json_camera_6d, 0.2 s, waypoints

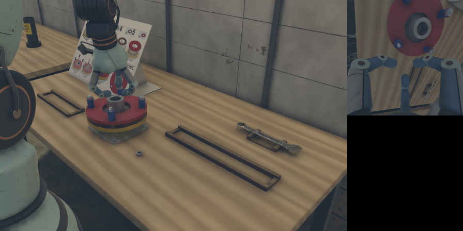R -153 -64 895, 8 74 67, 87 -38 32, 36, tips 0 -26 132, 23 13 132, -22 13 132. Base. Camera 544, 0 -88 -48
{"arm": {"position": [-0.153, -0.064, 0.895], "rotation": [-0.495, -0.552, 0.672, 0.865, -0.384, 0.322], "gripper": 0.036, "thumb": [0.000, -0.026, 0.132], "index": [0.023, 0.013, 0.132], "middle": [-0.022, 0.013, 0.132]}, "base": [0.000, 0.000, 0.000]}

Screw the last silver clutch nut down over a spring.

{"arm": {"position": [-0.142, -0.055, 0.886], "rotation": [-0.735, -0.390, 0.555, 0.675, -0.498, 0.545], "gripper": 0.036, "thumb": [0.000, -0.026, 0.132], "index": [0.023, 0.013, 0.132], "middle": [-0.022, 0.013, 0.132]}, "base": [0.000, 0.000, 0.000]}
